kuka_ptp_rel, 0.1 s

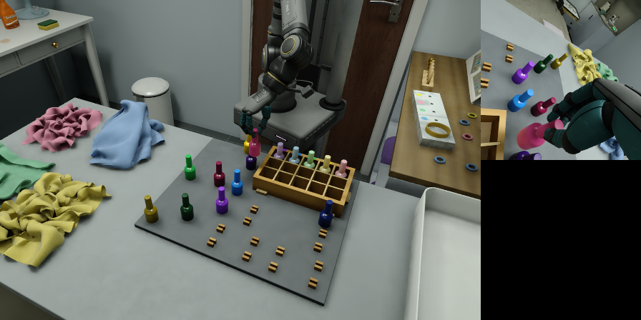R joints -41 -8 0 128 -44 52 91, 376 157 944, 0 0 -100, 91 -41 0, 7, tips 13 28 104, 20 47 105, 5 49 105. Torso joints 472. Base. Camera 948 589 1439, -59 -50 -64, -65 76 1

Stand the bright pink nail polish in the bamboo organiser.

PTP_REL {A1 -1.63, A2 2.39, A3 2.25, A4 -2.76, A5 0.35, A6 2.63, A7 2.69}
GRIP(0.0)
